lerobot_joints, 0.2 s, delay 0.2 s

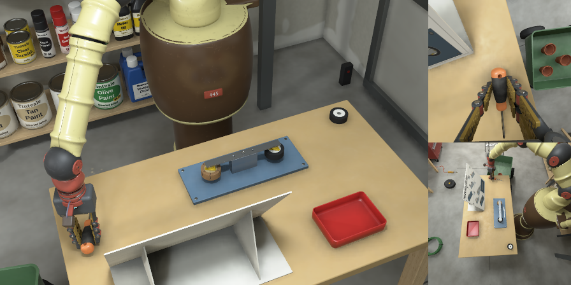R joints 39 56 22 60 0 41 152, 598 -459 32, 1 -1 -100, -20 -98 0, 32. Torso joints 384. Base. Camera 1492 -328 1166, -70 17 -70, 28 96 -4
{"j1.pos": 39.1, "j2.pos": 55.9, "j3.pos": 22.3, "j4.pos": 60.0, "j5.pos": 0.2, "j6.pos": 40.8, "j7.pos": 152.2, "grip.pos": 25, "t1.pos": 383.6, "forward.pos": 0.0, "left.pos": 0.0, "turn_left.pos": 0.0}

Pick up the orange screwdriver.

{"j1.pos": 38.0, "j2.pos": 40.9, "j3.pos": 29.3, "j4.pos": 75.3, "j5.pos": 4.4, "j6.pos": 32.1, "j7.pos": 126.4, "grip.pos": 20, "t1.pos": 383.7, "forward.pos": 0.1, "left.pos": 0.1, "turn_left.pos": 0.0}
